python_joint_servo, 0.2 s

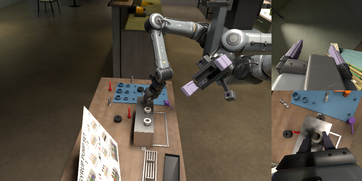R joints 107 -5 -137 112 -69 2 90, 384 -154 933, 14 -48 -87, -95 -31 2, 40. L joints 20 129 -5 130 -65 -63 116, 434 585 1490, 64 74 22, 55 -25 -80, 94. Torso joints 478. Base. Camera 671 1030 1748, -14 -84 -53, -99 15 3
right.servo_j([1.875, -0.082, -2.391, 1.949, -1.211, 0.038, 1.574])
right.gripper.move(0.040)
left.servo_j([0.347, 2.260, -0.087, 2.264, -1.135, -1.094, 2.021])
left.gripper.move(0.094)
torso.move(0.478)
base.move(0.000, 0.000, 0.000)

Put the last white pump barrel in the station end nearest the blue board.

right.gripper.move(0.054)
